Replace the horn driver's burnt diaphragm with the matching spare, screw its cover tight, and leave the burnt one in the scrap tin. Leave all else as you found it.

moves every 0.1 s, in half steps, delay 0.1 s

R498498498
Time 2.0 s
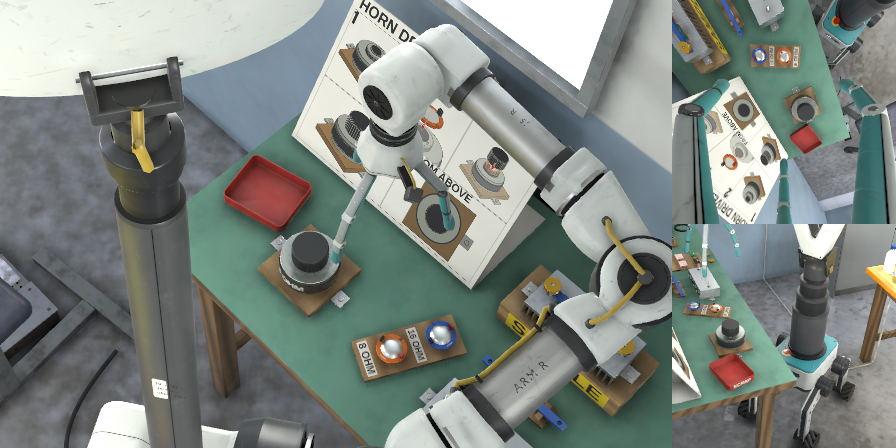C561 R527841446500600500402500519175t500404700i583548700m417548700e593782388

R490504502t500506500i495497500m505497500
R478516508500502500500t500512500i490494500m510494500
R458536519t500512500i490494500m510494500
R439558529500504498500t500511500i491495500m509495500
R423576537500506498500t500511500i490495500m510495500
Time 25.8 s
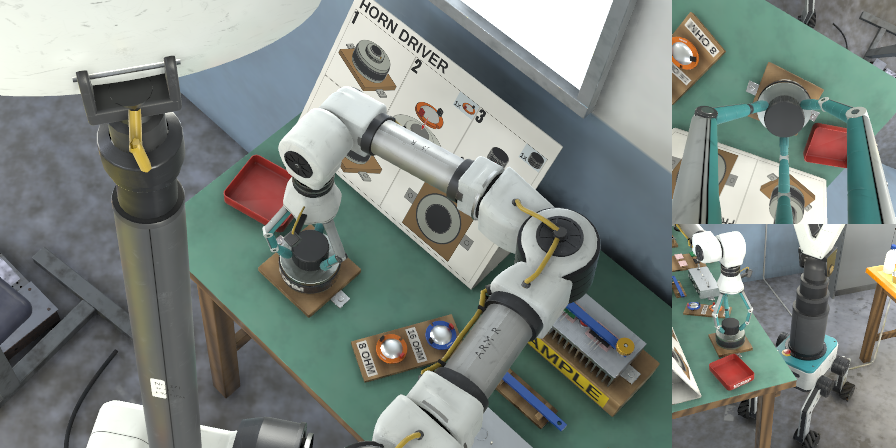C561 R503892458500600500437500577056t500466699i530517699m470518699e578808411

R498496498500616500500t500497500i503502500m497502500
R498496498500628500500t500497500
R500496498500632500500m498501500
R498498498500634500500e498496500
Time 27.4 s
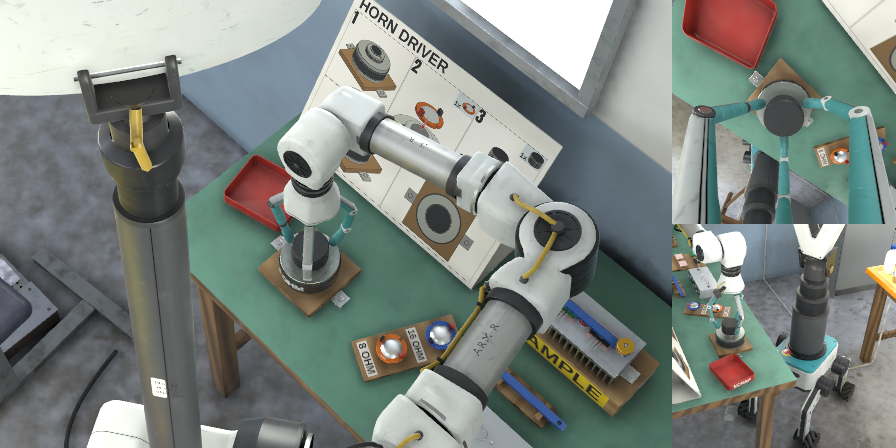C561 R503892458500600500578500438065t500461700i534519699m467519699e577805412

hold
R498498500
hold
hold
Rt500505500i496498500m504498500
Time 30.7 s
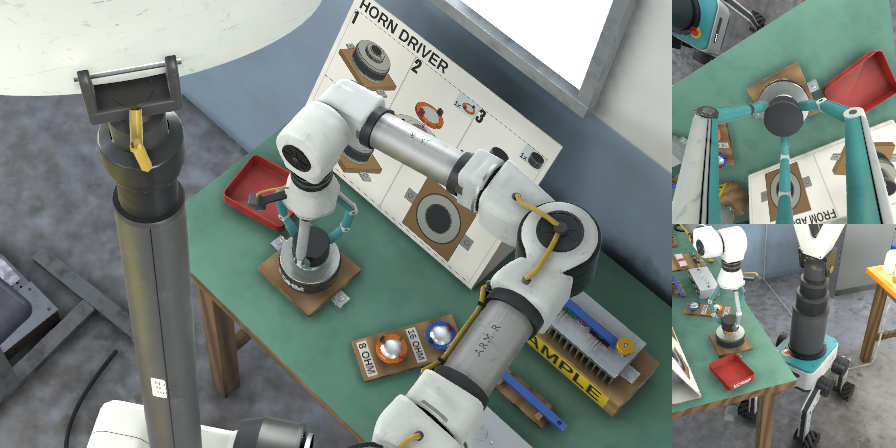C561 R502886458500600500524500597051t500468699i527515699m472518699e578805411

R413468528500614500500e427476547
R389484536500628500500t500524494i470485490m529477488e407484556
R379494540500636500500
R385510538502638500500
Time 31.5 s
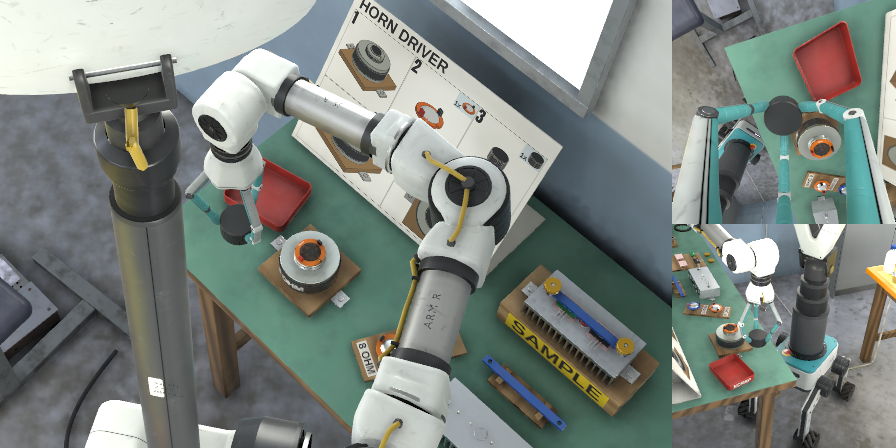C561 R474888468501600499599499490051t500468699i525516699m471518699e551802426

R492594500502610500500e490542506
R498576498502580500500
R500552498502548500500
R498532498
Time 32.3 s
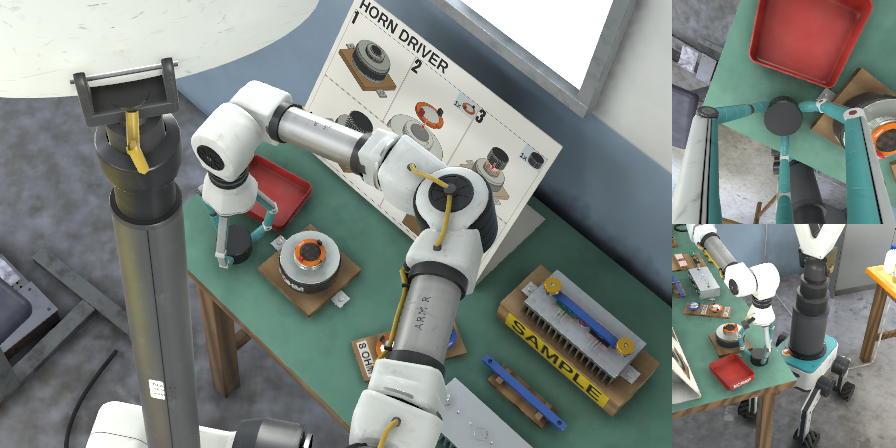C561 R472905468500600500573500431051t500468699i525516698m471518699e548811427

Rm530475488
hold
hold
R498498498
hold
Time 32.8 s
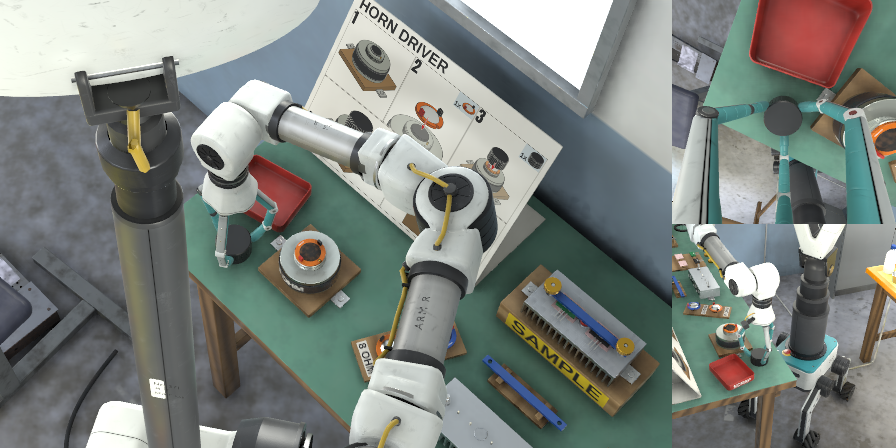C561 R472904468500600500573500431051t500468699i525516698m471517699e548811427

hold
hold
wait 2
Rt499523494i474486491
hold
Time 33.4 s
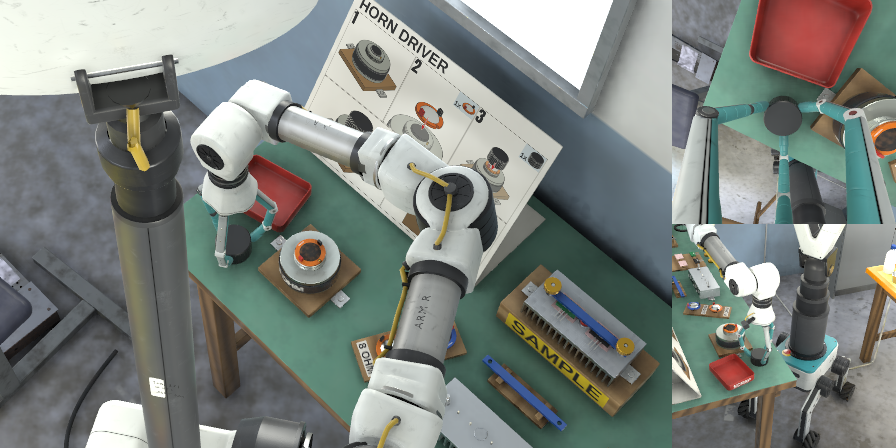C561 R472904468500600500573500432052t500468699i525516698m470517699e548811427

hold
Rt500513497i486492496m518486495
Rt500501500i499499500m502499500
Rt500499500i501500500m499500500
Rt500499500i501501500m499501500
Rt500499500i501501500m499501500
Rt500498500i502501500m498501500
Rt500496500i503502500m497501500
Rt500497500m498501500
Ri504502500
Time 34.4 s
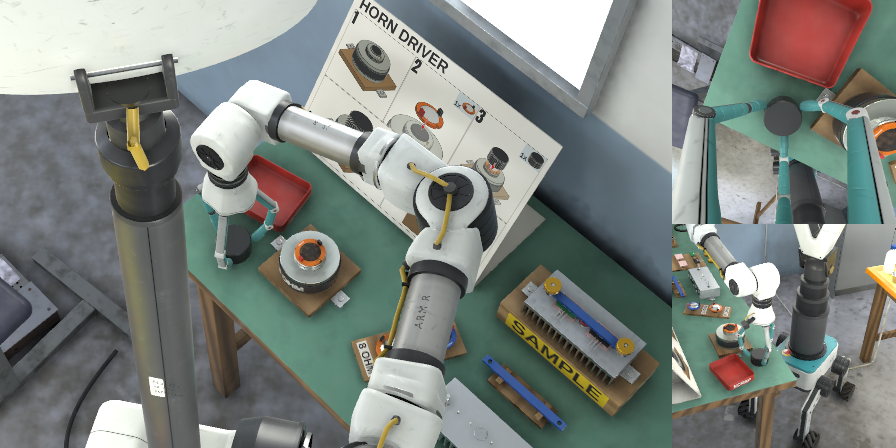C561 R472904468500600500573500432061t500463699i529518699m466519699e548811427

Ri504501501
R498492498t500499501
R498484500
R500464500500516500500i501500500
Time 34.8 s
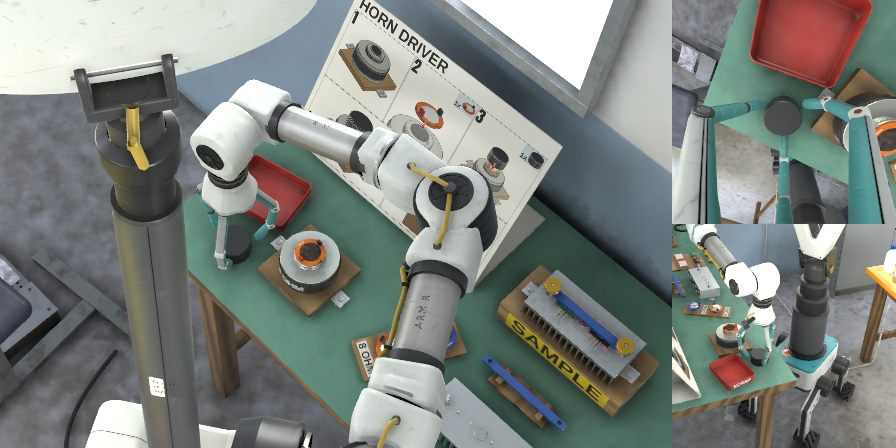C561 R472904468500600500573500432065t500461699i533520700m466520699e548810427

R500438500500548500500
R502416496500582500500
R508406494500610500500
R524414488500626500500
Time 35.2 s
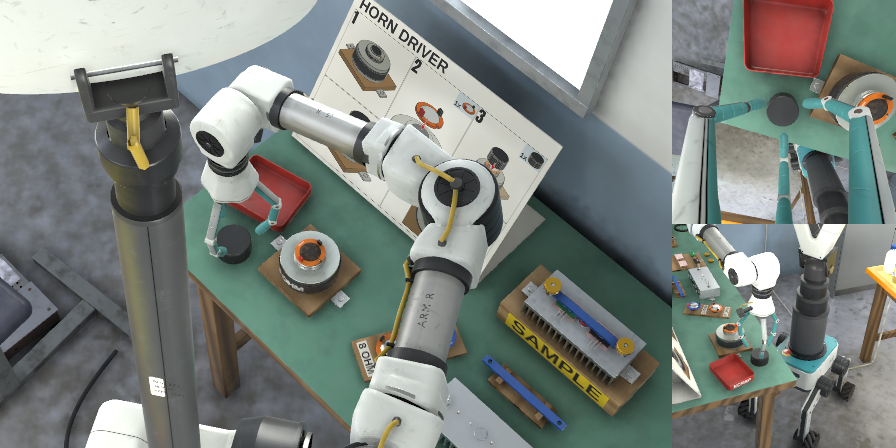C561 R473894469500600500550500413066t500461700i534520700m466520699e549806427

R550436479500632500500
R577458471500636500500e569462465
R595478464500636500500e587468454
R605490462500636500500
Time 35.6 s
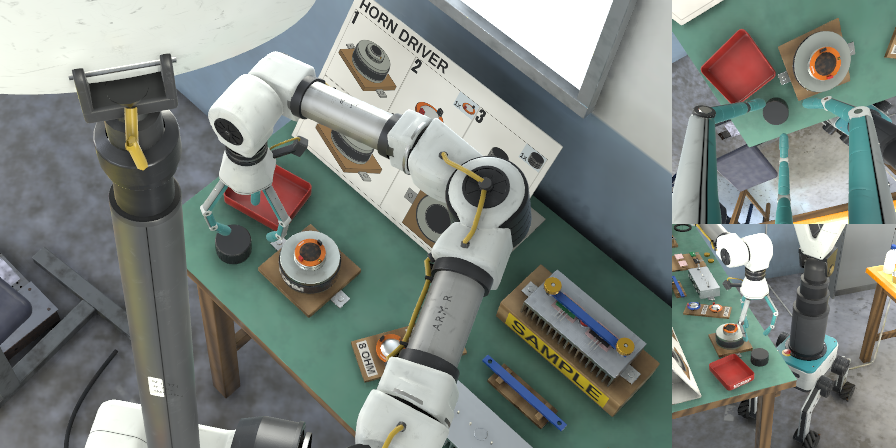C561 R482884465500600501477501403066t500461700i534520700m466520699e557798423

R605500460500636500500
R595510464498630500500
R571524473498618500500
R544536483498590500500
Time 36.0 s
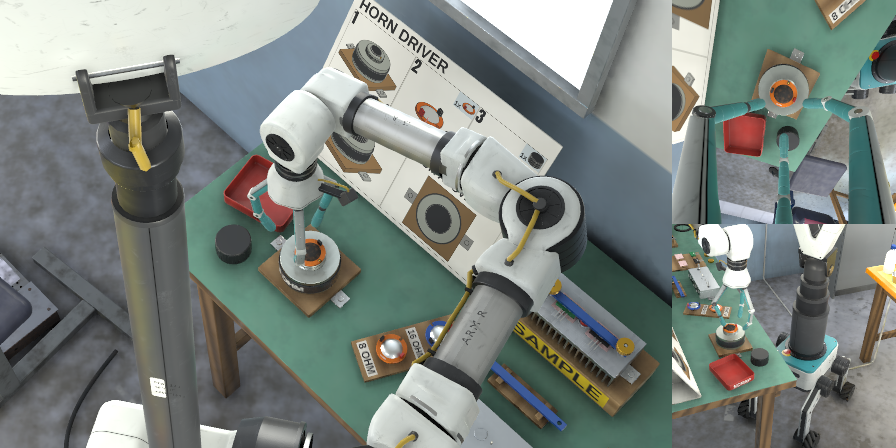C561 R499884459500600501416500446066t500461700i534520700m466520699e572794414

R520542490498554498500
R506536496
R498522498500508498500
hold
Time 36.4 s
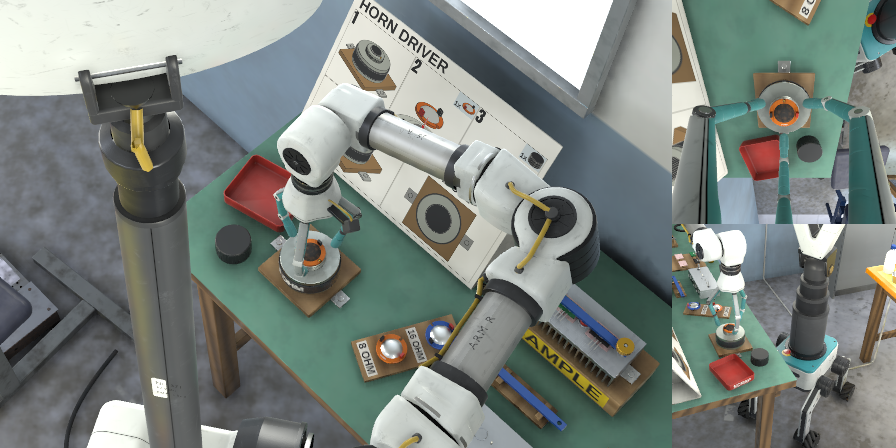C561 R503891458501600500403500475066t500461700i534520700m466520699e576797412

R498502498
hold
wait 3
Rt500505500i496497500m504498500
R498498500500498502500
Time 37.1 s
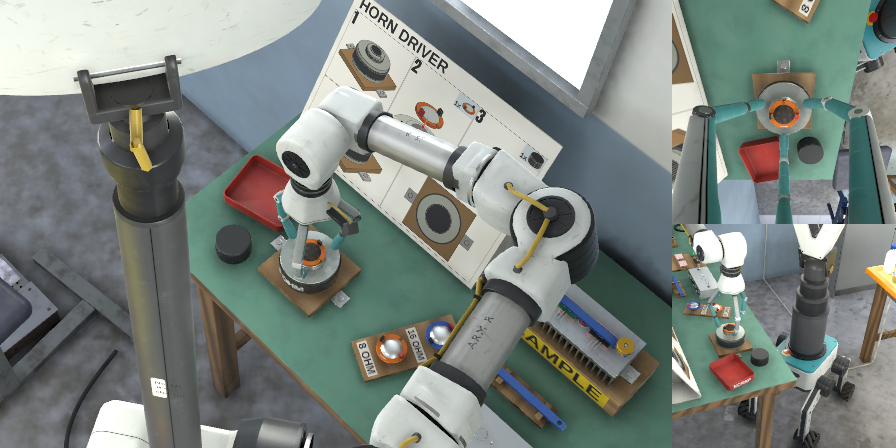C561 R503892458501600500403501475066t500461700i534520700m466520699e575797412

Rt500505500i496497500m504498500
Rt500505500i495498500m504497500
Rt500505500i495498500m504497500
R498498498t500506500i495498500m504497500
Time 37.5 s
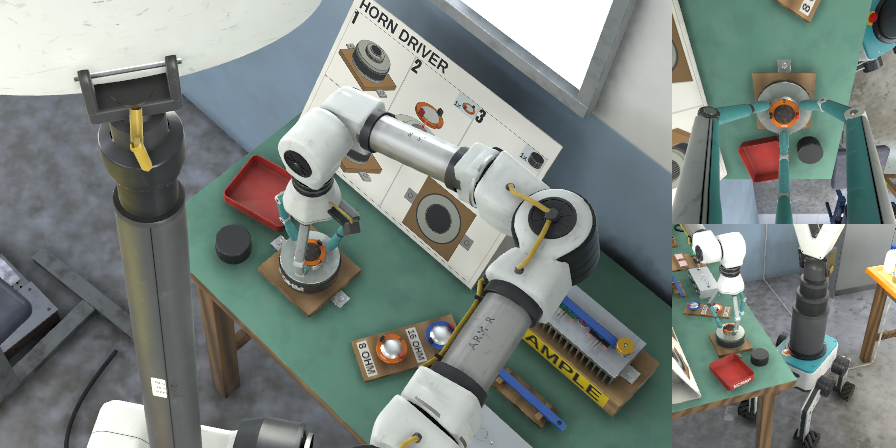C561 R503892458500600500403500474052t500468700i528516700m471517700e576798412

Rt500506500i496497500m504498500
Rt500506500i496497500m505498500
Rt500500499i500499500m504498500
Rt500504499i496497499m504498499
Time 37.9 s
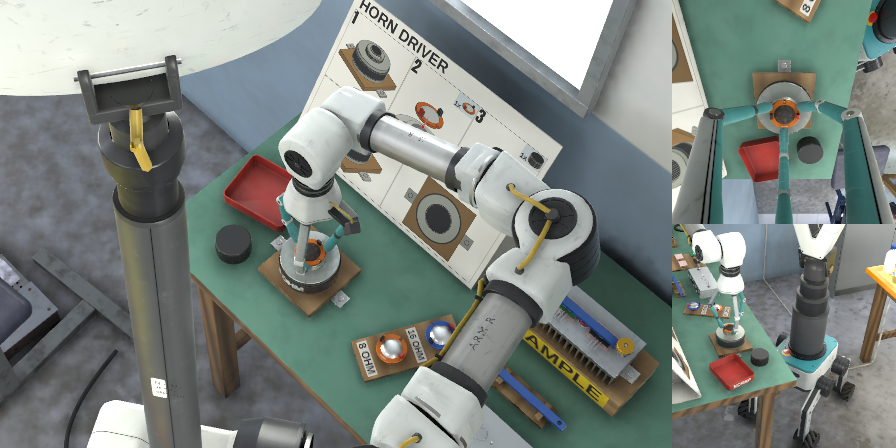C561 R503892458500600500403500474044t500473700i525515700m475514700e576798412

Rt500509498i490494497m508495498
Rt500509498i489494497
hold
Rt500506499i492495498m507496498
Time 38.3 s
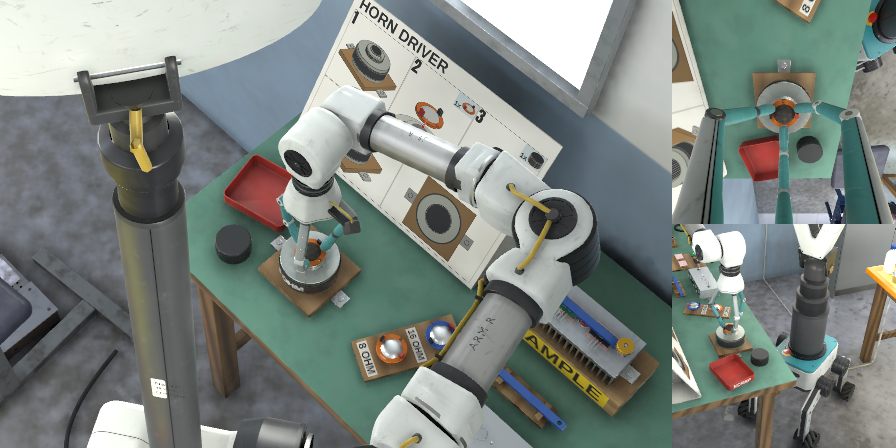C561 R503891458500600500403500474035t500477699i521512699m479512699e576798412

Rt500507499i491495498m509495498
Rt500508498i489494497m510495497
Rt500509498i488493497m512494497
Rt500510497i487492496m513493496
Rt500512497i485491496m515492496
Rt500512496i484490495m516491495
R498494500500498500500
R496480500500492500500
R490468514500478500500e488486506
R479460534500456500500t500508498i489493497m510494497
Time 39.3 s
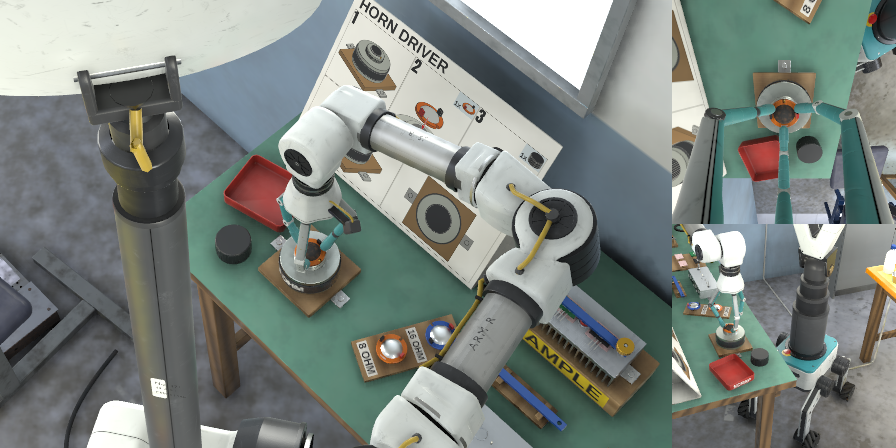C561 R503891458500600500404500473035t500478698i521513699m479512699e576798412

R465468559500438500500
R454480585500424500500
R446490599500418500500m511494496
R440496607502416500500t500510498i487492496m513493496
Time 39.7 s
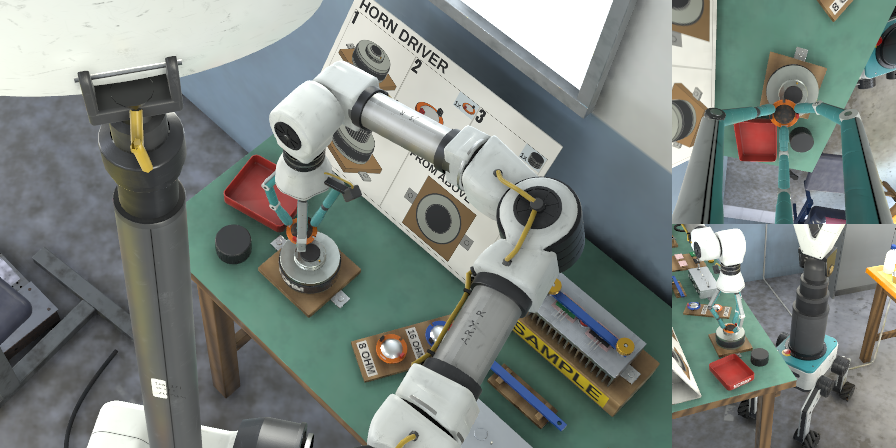C561 R499886467499600499416499445035t500478698i521513699m478512699e570796416

R442502607502414500500t500511497i485491495m515492495
R444510601502414500500t500512497i484490495m516491495
R452524585504416500500
R465544561504420500500
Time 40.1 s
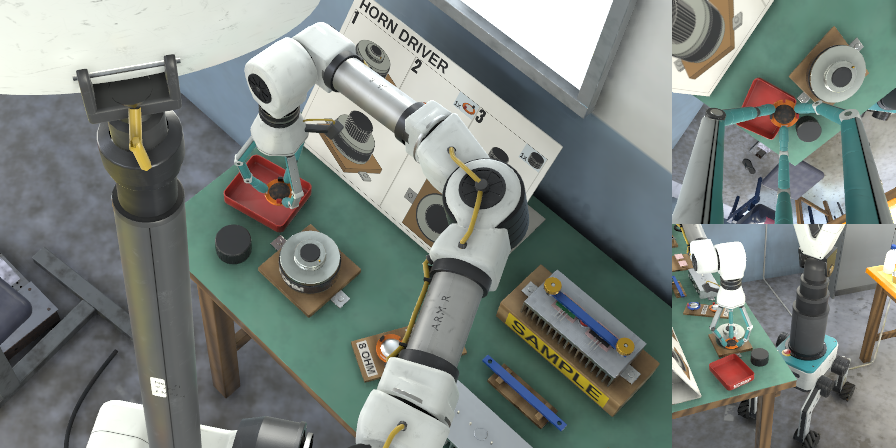C561 R489886484500600499452498412035t500478698i521513699m478512699e554801425

R477552538504432500500
R490552518502448500500
R494538506502466500500
R498522500t500508498i490493497m510494497
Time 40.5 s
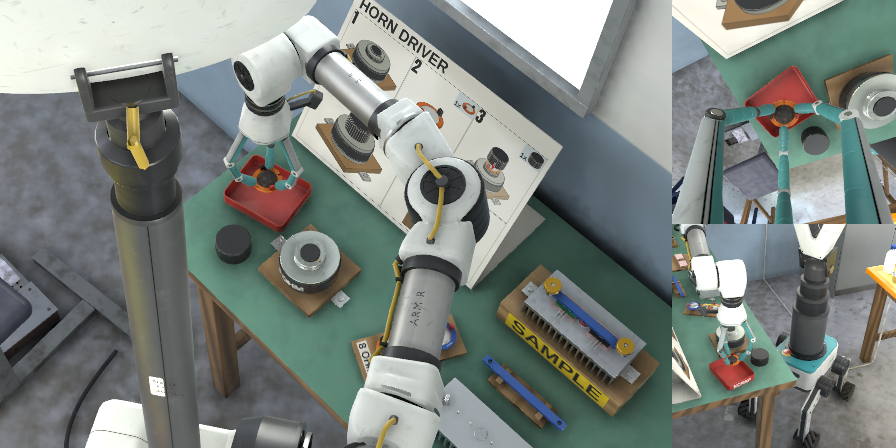C561 R485894493500600499491499400035t500478698i521513699m478512699e545808428

R498508500502492500500
hold
hold
hold
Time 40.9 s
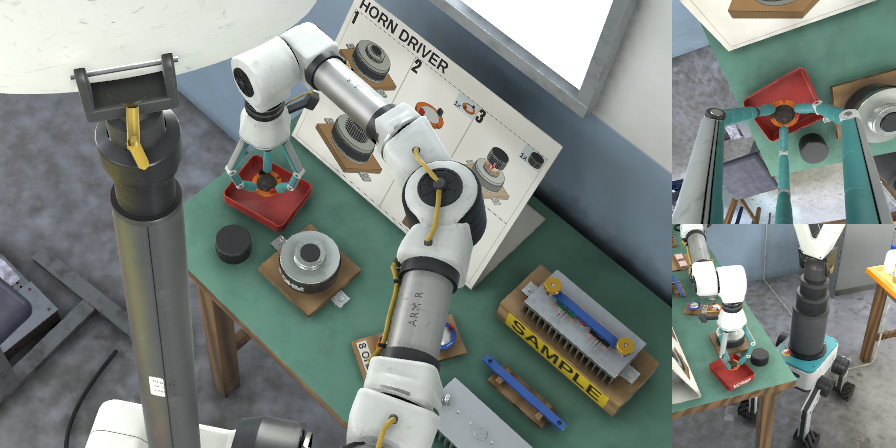C561 R484897493500600500499500400035t500478698i521513699m478512699e544809428

R500512496502502498500
R500528496
R500542496
R498544498
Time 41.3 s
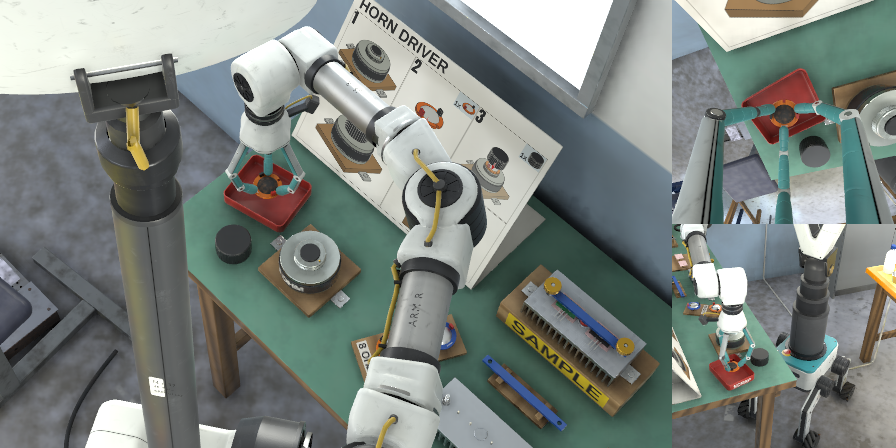C561 R485900493500600500498500400035t500478698i521513699m478512699e545810428

R498538498
R498528498
R498516498
hold
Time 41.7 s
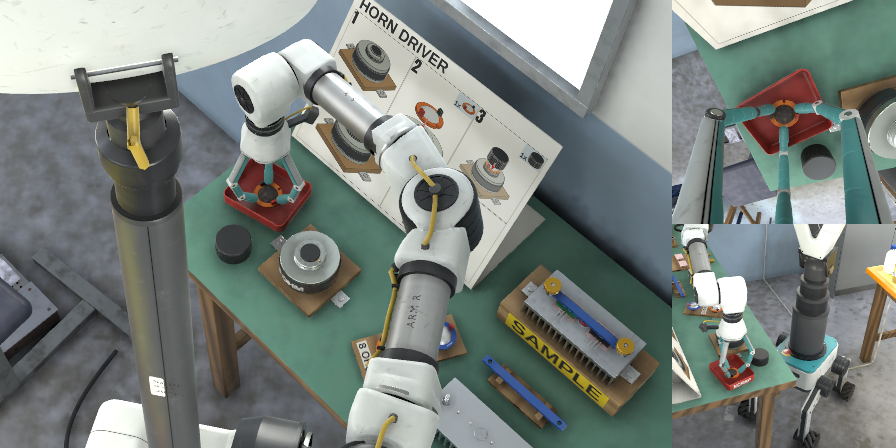C561 R485906493500600500498500400035t500478698i521513699m478512699e544814429

hold
Ri489493497m511494497
Rt500504499i493495498m507496498
Rt500495501i502500500m499501500
Rt500489501i508504501m493504501
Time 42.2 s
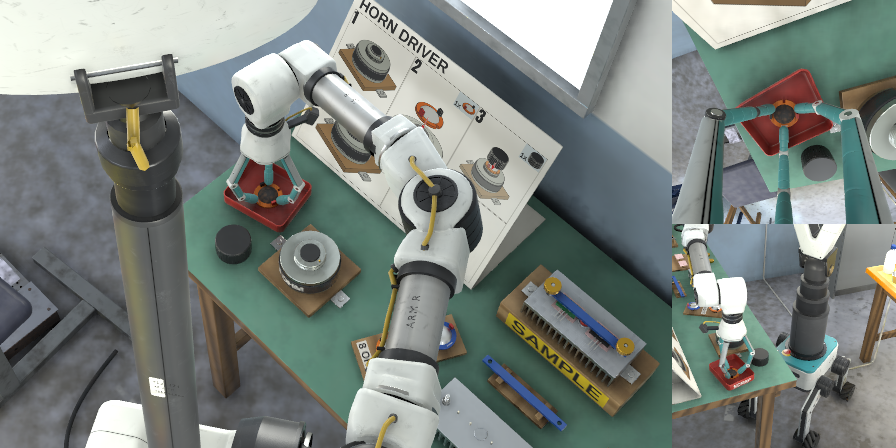C561 R485906493500600500498500400035t500477699i521513699m478512699e544814429

Rt500488501i509505501m492505501
Rt500491501i509505501m491506501
Rt500498500i503502500m497502500
hold
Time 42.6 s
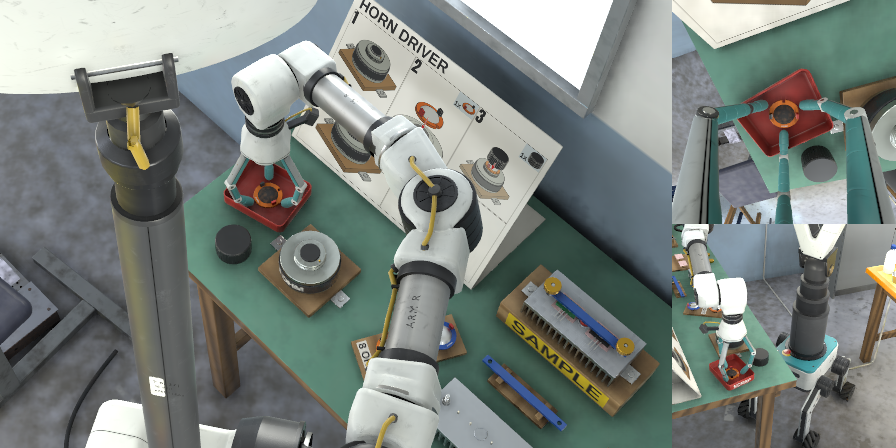C561 R485907493500600500498500400057t500465700i530517700m470517700e544814429

R498494498i499500500
R498478498
R498458498
R498430498500498500500
R500408496500496500500
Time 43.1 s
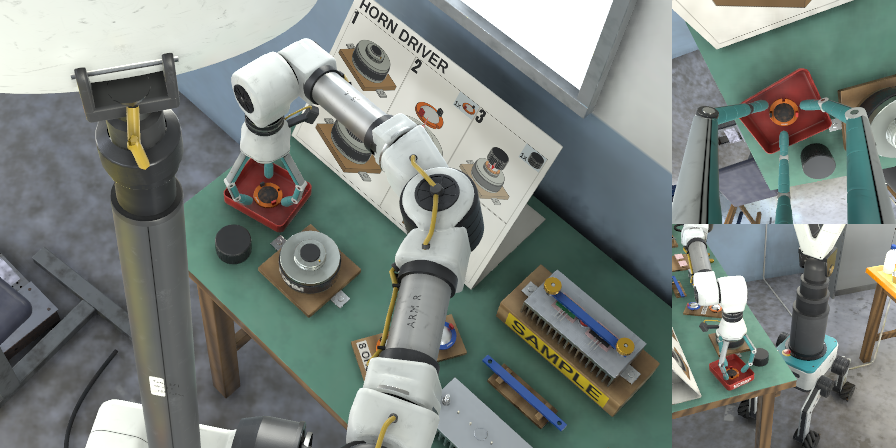C561 R485904493500600501498501400056t500466700i529517700m470517700e544813428

R508400484500494500500e520446492
R519402468500492500500e534442487
R537426443498490500500m501500500
R554454419498488500500
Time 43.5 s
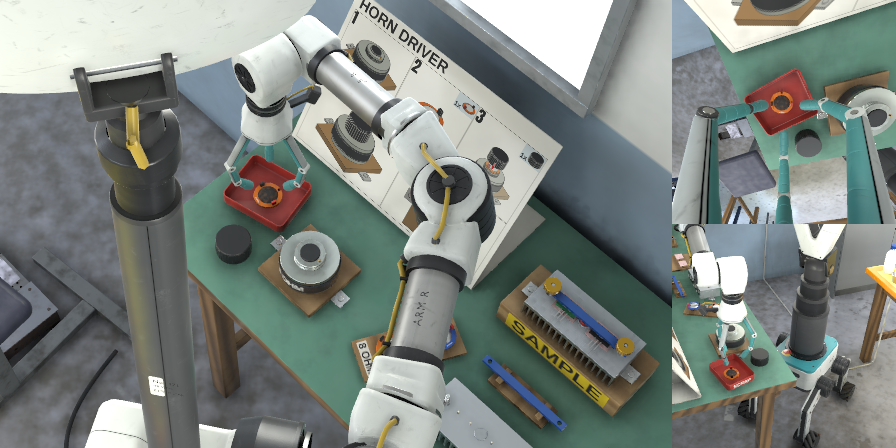C561 R486889491500600501501501400056t500466700i529517700m470517700e548804427

R568478399498488500500
R576490387500488500500
R580496382498490500500
R580496382498490500500
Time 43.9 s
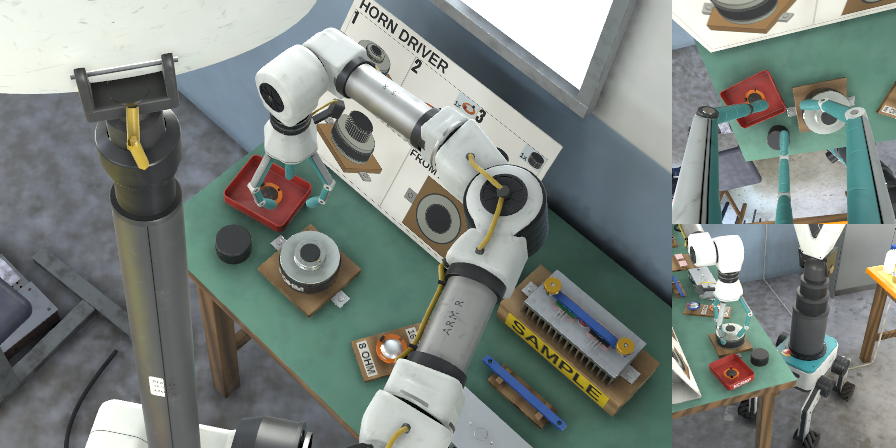C561 R496884477500600501508501400056t500466700i529517700m471517700e564799419

R580498382498490500500
R580498382498488498500
R580498382498488498500e592494410
R580498382498488498500
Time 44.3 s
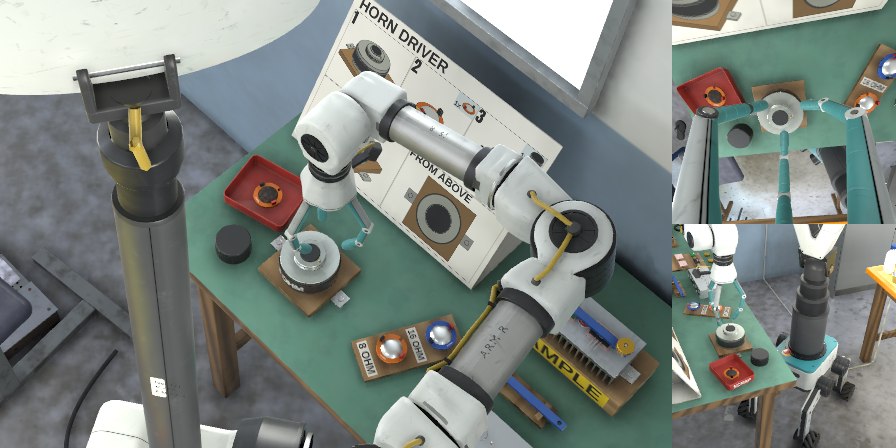C561 R510883457500600502514502401056t500466700i529517700m471517700e583798406

R578498382498490500500
R578500382498490500500
R574506387498490500500
R568516397496490498500
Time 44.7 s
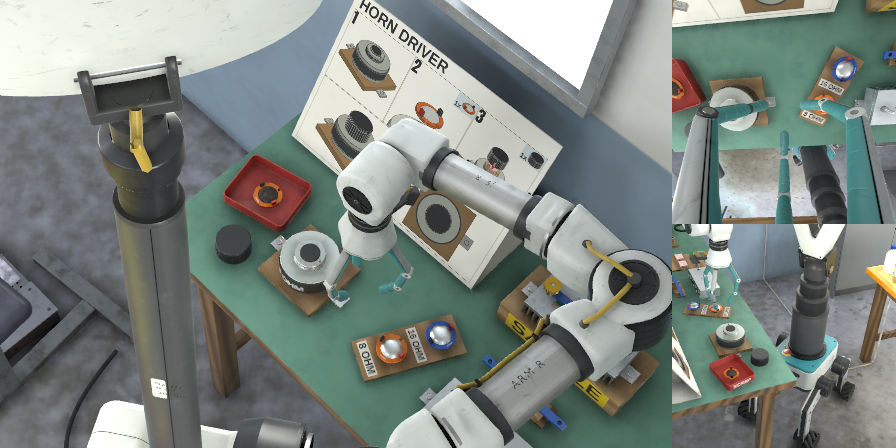C561 R524883438500600502520502402056t500466700i529517700m471517700e598798389

R552540421498488498500
R535562445498490498500
R519570470498492500500
R506560486498494500500e506522490
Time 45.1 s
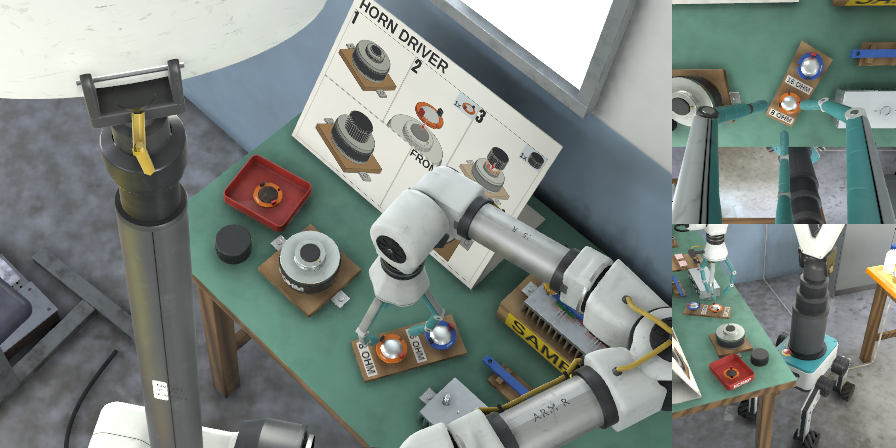C561 R534889424500600501526501403056t500466700i529517700m471517700e607803374

R500538494
R498518498
hold
hold
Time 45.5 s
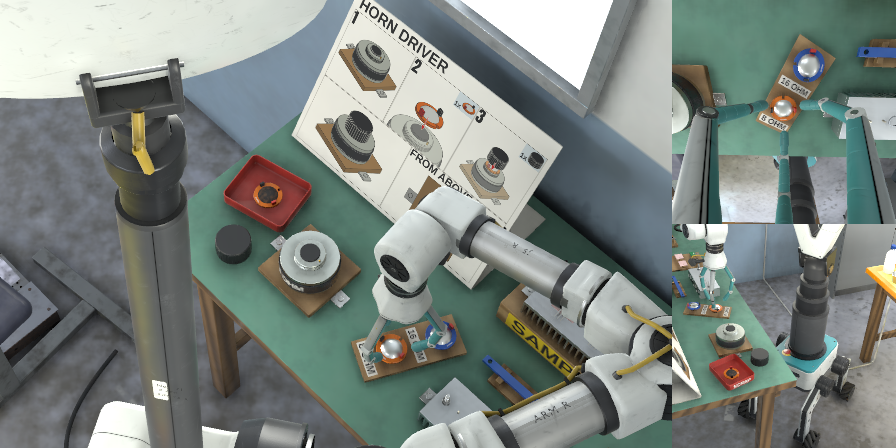C561 R536897422500600500528500404056t500466700i529517700m471517700e607805373

hold
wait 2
R496510500t500497500i503501500m497501500
R496522500500498500500
R496530500
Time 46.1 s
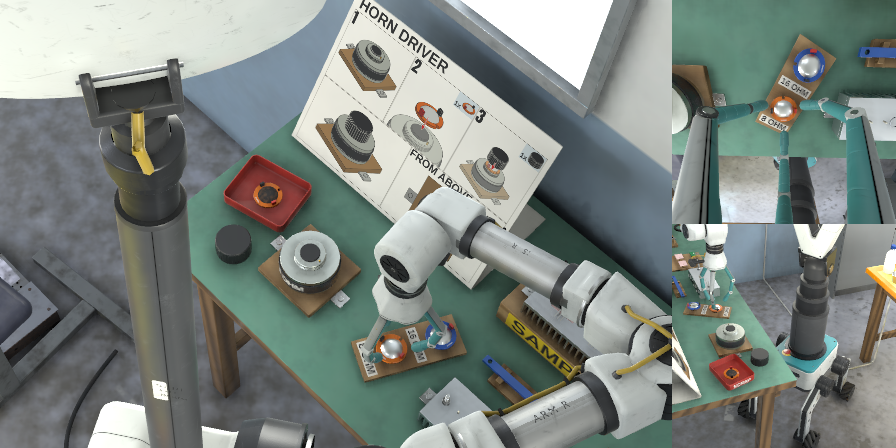C561 R536898422500600500528500404057t500465700i530518700m470518700e607805374

R498530500
R498520498
hold
hold
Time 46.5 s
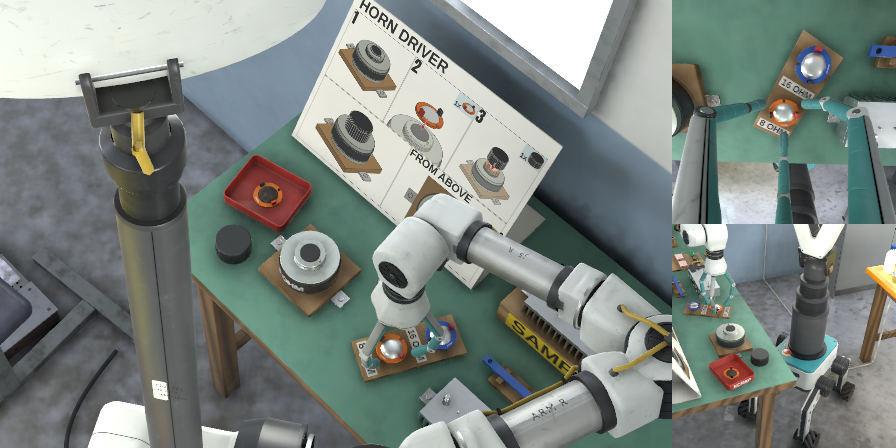C561 R535903422500600500529500404061t500463700i532518700m468518700e607808375

hold
Rt500503500i497499500m503499500
Rt500505500i495497500m504498500
Rt500505500m504497500
Rt500505500i495497500m504497500
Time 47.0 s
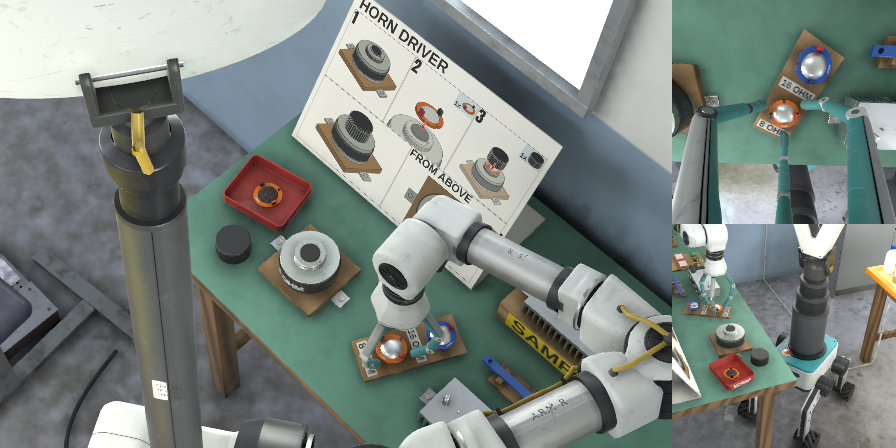C561 R535903422500600500529500404056t500466700i530517700m470517700e607808375

Rt500505500i495497500m505497500
Rt500505500i495497500m505498500
Rt500505500i495497500m505498500
Rt500503499i495497499m505497499
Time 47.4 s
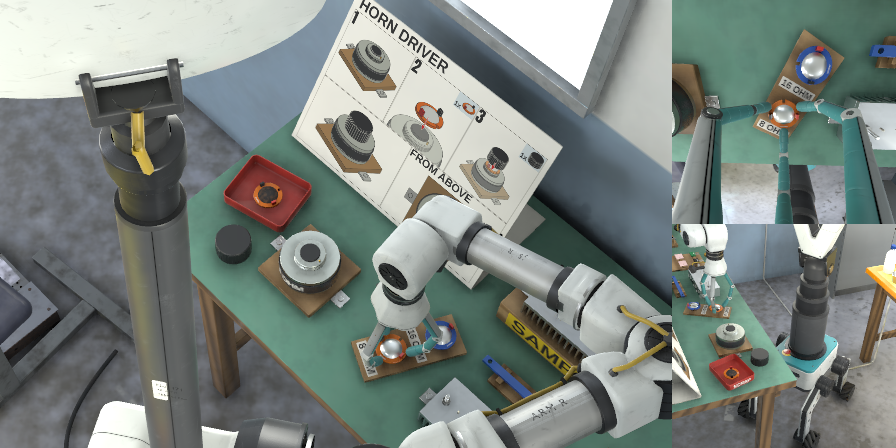C561 R535903422500600500529500404044t500472700i524514700m475514700e607808375

Rt500507498i490494497m509494497
hold
Rm508496498
Rt500506499i492495498m508496498
Rt500507498i490494497m510495497
Rt500508498i489494497m511494497
Rt500509498i487493496m513493497
Rt500510498i486492496m514492496
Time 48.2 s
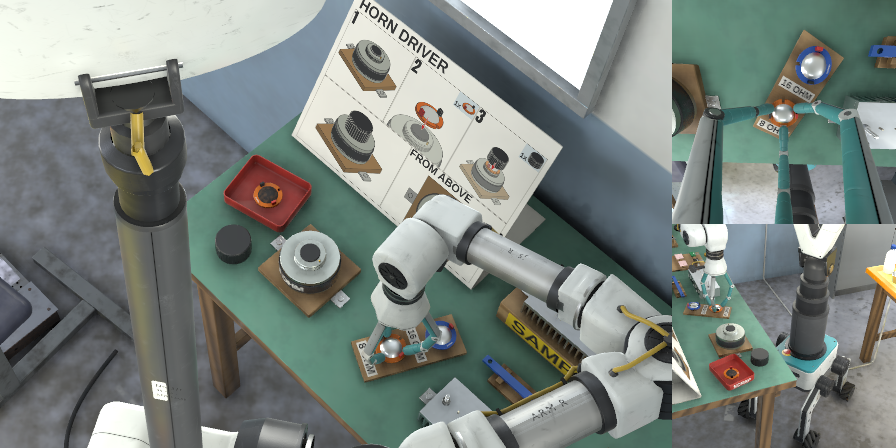C561 R535903422500600500529500404035t500476698i520512699m479512699e607808375

Rt500511497i484491495m516491495
R498492500500502500500
R498474500500508500500
R496448500500524500500
R494418502500548500500
R484406512500568500500e496462502
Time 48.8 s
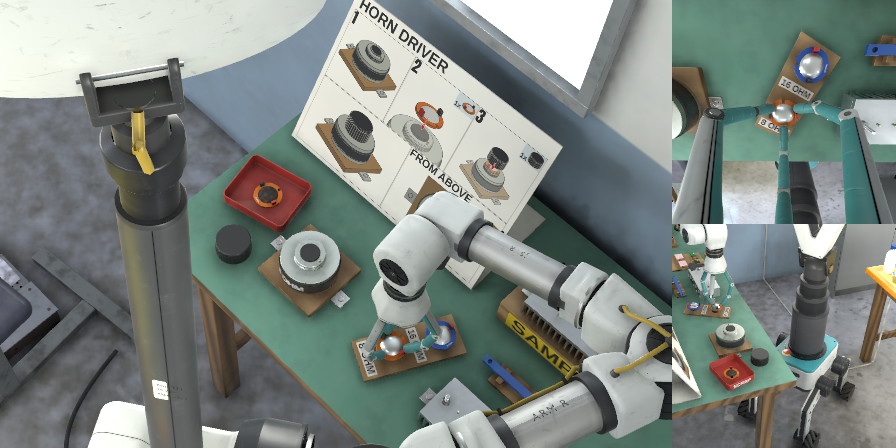C561 R535900422500600500525500403035t500476698i520512699m479512699e607807374

R469412529500582500500e483460528
R449436551500588500500e467462559
R431462573500590498500
R416482588500592500500
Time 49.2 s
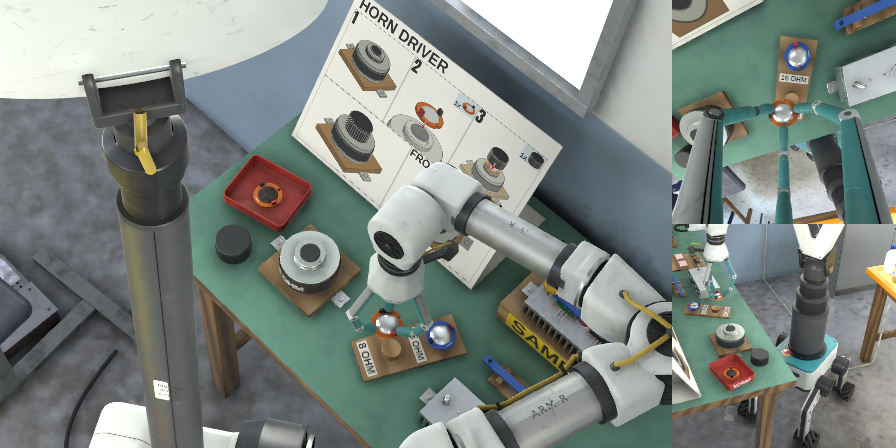C561 R532886427500600500482500402035t500476698i520512699m479512699e604800378

R408492596500592500500
R406498598500592500500
R408498598500592500500e412492598
R412502590502588500500e416494584
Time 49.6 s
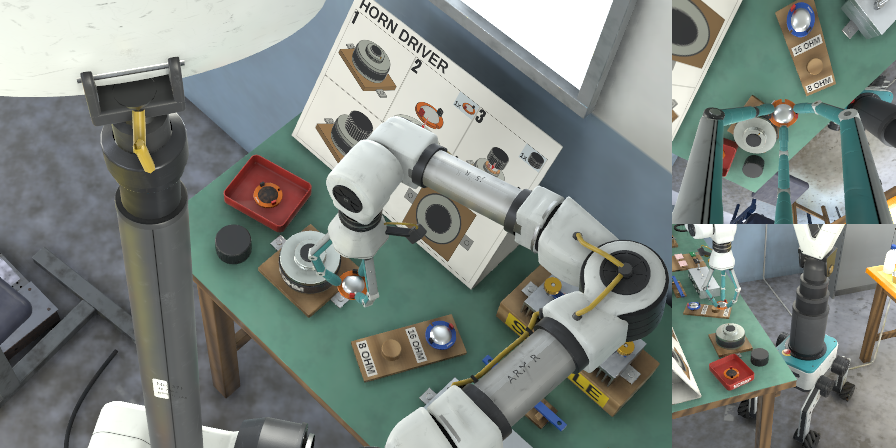C561 R518884442500600499435500424035t500476698i520512699m479512699e592797397

R424510579502584500500e427500569
R443520559502568500500e445506549
R465526535502548500500e467512529
R484524516502528500500
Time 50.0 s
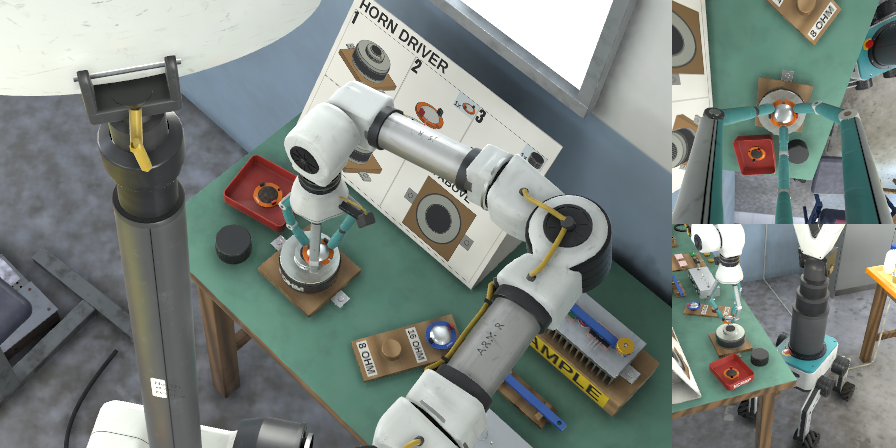C561 R505886456501600499407500462035t500476698i520512699m479512699e578796410

hold
hold
hold
hold
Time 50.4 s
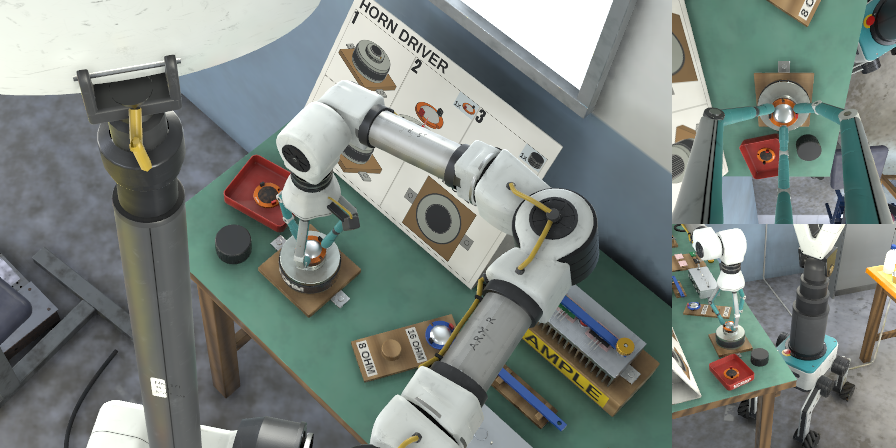C561 R503889458501600500403500474035t500476698i520512699m479512699e576798412

hold
R498500498502500502500
R496500498
R496504498
R496508498
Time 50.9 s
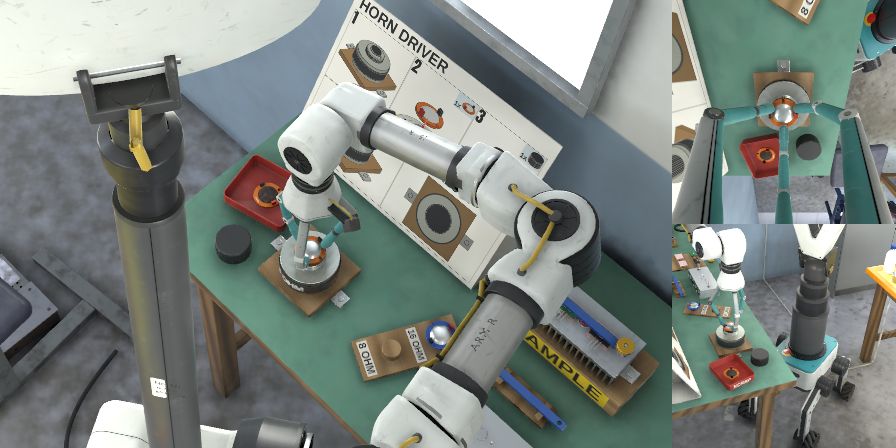C561 R503889458500600500403500474035t500476698i520512699m479512699e577798411

R498512498
R498512498
hold
hold
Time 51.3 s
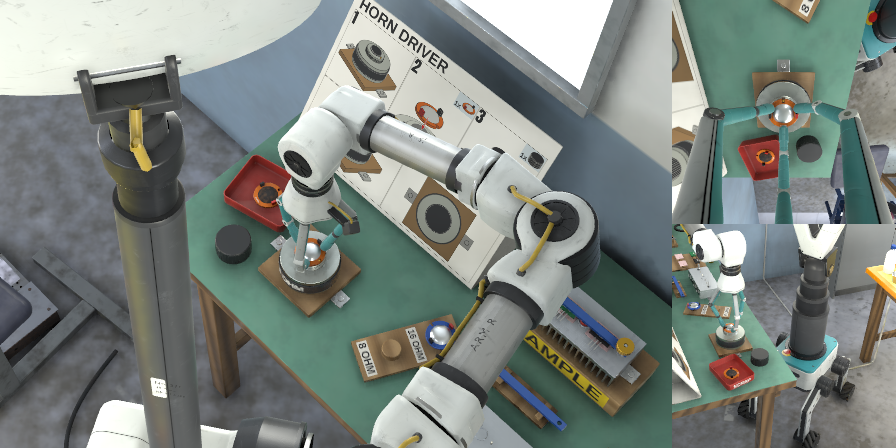C561 R503891458500600500403500474035t500476698i520512699m479512699e577799411

hold
Rt500508498i487493496m513493496
Rt500494500i502501499m498501499
Rt500478501i518511501m482511501
Rt500473501i525514501m477514501
Rt500477501i521512501m480512501
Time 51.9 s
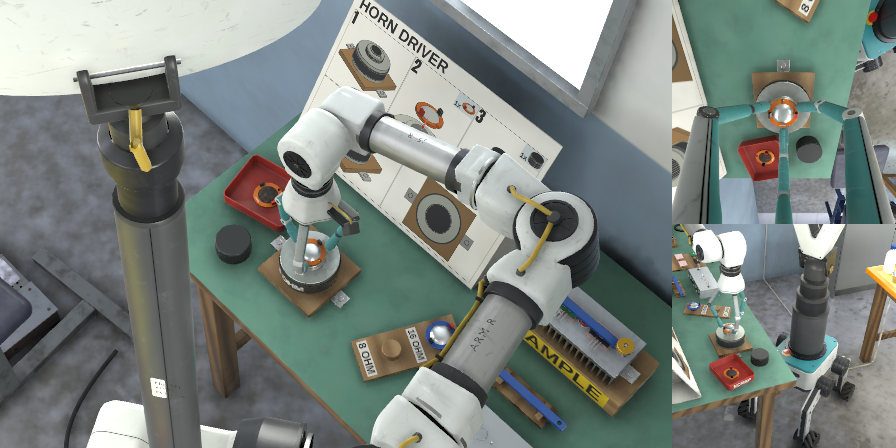C561 R503892458500600500403500474060t500462699i530518699m469517699e576799412

Rt500491500
Rt500498500
Rt500501500
R498490500500494500500
R498476500500486500500
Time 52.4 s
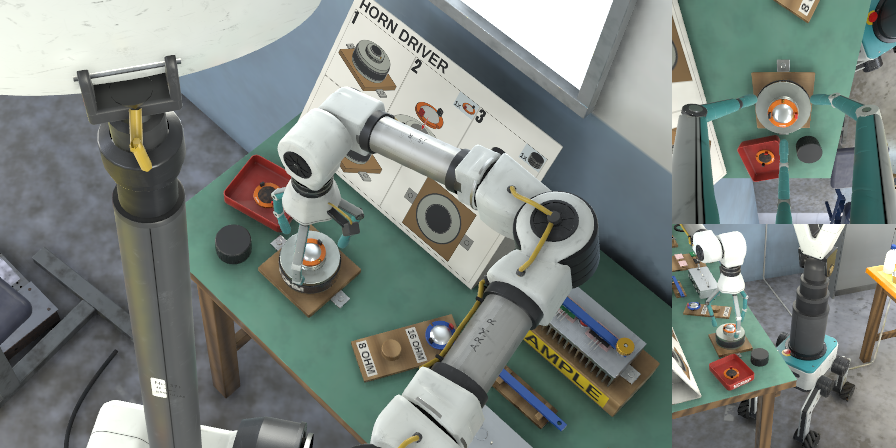C561 R503892458500600500403500474091t500447699i545526699m455526699e576799412

R490464502500462500500
R474460505500426498500
R454466513500394498500
R436478521502374498500
